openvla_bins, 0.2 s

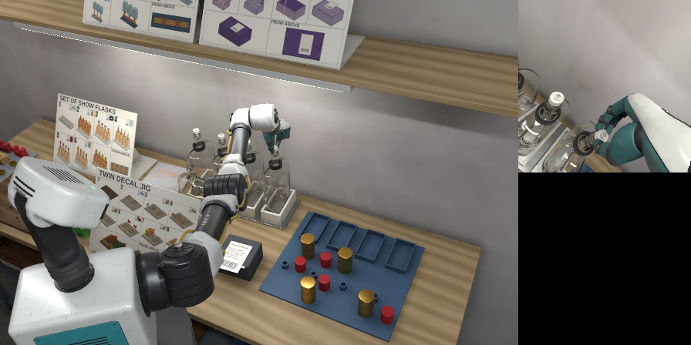R 48 -85 1679, 8 74 66, 30 -65 69, 12, tips 16 32 124, 24 57 125, 6 60 124, -10 43 56, -22 42 51. Base. Camera 1328, -8 -76 -65

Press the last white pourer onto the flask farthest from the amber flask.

128 124 124 128 128 128 0 128 128 128 128 128 128 128 128 128 128 128 128 128 128 128 128 128 128
